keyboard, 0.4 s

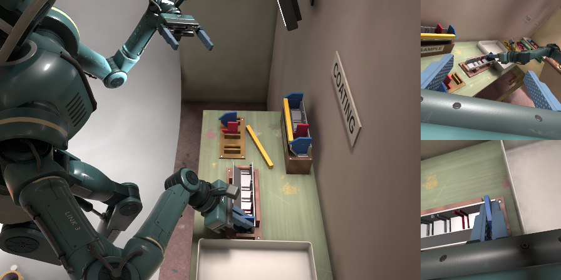R 79 831 513, 72 69 -3, -5 1 -100, 5. L -58 613 955, 48 16 -86, -78 -36 -51, 110. Base. Camera 891, -1 72 69, 100 1 0

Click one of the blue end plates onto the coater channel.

R> f3 z14
